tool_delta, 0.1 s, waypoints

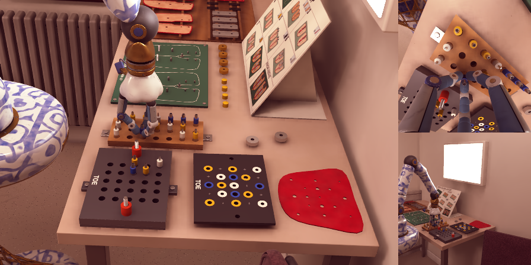R -99 661 932, 0 100 0, 99 0 13, 8, tips 0 -13 146, 10 6 147, -11 6 146. Base. Camera 702, 3 58 81, 100 -4 0

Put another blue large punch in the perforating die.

R493496467500500500492t500507496i489494494m511495494 B501501500
